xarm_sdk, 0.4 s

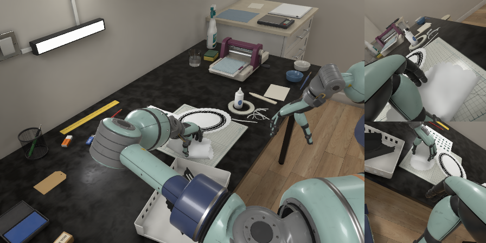R 450 -64 180, -22 -9 -97, 75 62 -23, 96, tips 15 -12 123, 21 106 124, 4 107 125, -13 107 122. L 641 207 28, 13 -14 -98, -68 71 -19, 70, tips 17 -1 124, 21 -87 125, 4 -87 125, -13 -86 122. Camera -210 395 773, 80 -14 -59, -18 -98 -1
right.set_servo_cartesian([450.3, -64.2, 180.2, -166.8, -3.6, 128.6])
right.set_gripper_position(850)
right.move_thumb(15.3, -12.0, 122.9)
right.move_index(21.0, 106.0, 124.1)
right.move_middle(3.9, 106.5, 125.3)
right.move_ring(-12.7, 106.8, 121.7)
left.set_servo_cartesian([641.3, 206.5, 28.0, -169.2, 0.0, -136.3])
left.set_gripper_position(623)
left.move_thumb(16.5, -1.5, 124.2)
left.move_index(21.0, -86.6, 125.3)
left.move_middle(4.3, -87.0, 125.4)
left.move_ring(-12.8, -86.1, 121.5)

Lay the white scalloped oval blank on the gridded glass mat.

right.set_servo_cartesian([451.8, -64.2, 179.2, -166.7, -3.6, 128.6])
right.move_thumb(14.9, -12.2, 123.0)
right.move_index(21.0, 106.4, 123.8)
right.move_middle(3.8, 107.0, 125.5)
right.move_ring(-12.9, 107.1, 121.8)
left.set_servo_cartesian([642.2, 206.5, 21.9, -168.5, 0.2, -136.5])
left.set_gripper_position(602)
left.move_thumb(15.0, -5.4, 124.4)
left.move_index(21.0, -88.4, 125.3)
left.move_middle(4.3, -88.4, 125.3)
left.move_ring(-12.8, -89.0, 121.5)
